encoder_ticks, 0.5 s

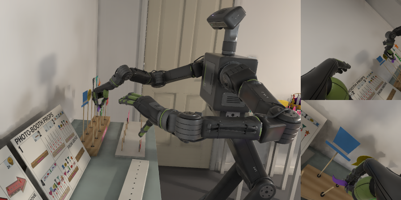R joints 65 24 -62 84 29 -79 57, 632 -114 985, 10 -1 -99, 99 -11 10, 0, tips 16 39 124, 24 50 126, 6 52 125, -10 43 56, -22 42 51. L joints -28 73 31 90 163 -54 -87, 446 423 1107, 55 -56 -62, -43 44 -79, 96, tips 15 12 123, 21 -106 124, 4 -106 125, -13 -107 122, -28 -104 102. Torso joints 469. Base. Camera 452 1234 1371, -6 -97 -24, -100 5 8
2783,2320,1346,3009,2375,1144,2696,0,16,39,124,24,50,126,6,52,125,-10,43,56,-22,42,51,1726,2877,2397,3075,3898,1434,1053,96,15,12,123,21,-106,124,4,-106,125,-13,-107,122,-28,-104,102,469,0,0,2048

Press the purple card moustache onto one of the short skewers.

2754,2319,1338,3004,2344,1170,2718,0,17,50,121,23,45,123,5,47,123,-11,42,56,-21,41,51,1726,2877,2398,3075,3898,1434,1053,96,15,12,123,21,-106,124,4,-106,125,-13,-107,122,-28,-104,102,469,0,0,2048
